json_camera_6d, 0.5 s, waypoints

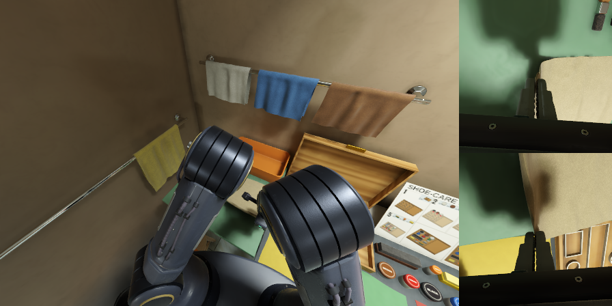R 145 284 658, 8 59 80, 49 -72 48, 2. L -35 210 730, 8 59 80, 50 -72 48, 2. Base. Head 15 45. Camera 737, 0 -71 -71
{"right": {"position": [0.145, 0.284, 0.658], "rotation": [-0.866, -0.358, 0.350, 0.495, -0.722, 0.484], "gripper": 0.002}, "left": {"position": [-0.035, 0.210, 0.730], "rotation": [-0.865, -0.357, 0.353, 0.495, -0.721, 0.484], "gripper": 0.002}, "base": [0.000, 0.000, 0.000], "head": [0.260, 0.787]}

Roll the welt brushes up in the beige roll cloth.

{"right": {"position": [0.126, 0.332, 0.659], "rotation": [-0.865, -0.360, 0.348, 0.496, -0.717, 0.491], "gripper": 0.004}, "left": {"position": [-0.054, 0.259, 0.731], "rotation": [-0.865, -0.358, 0.352, 0.496, -0.717, 0.490], "gripper": 0.004}, "base": [0.000, 0.000, 0.000], "head": [0.263, 0.786]}
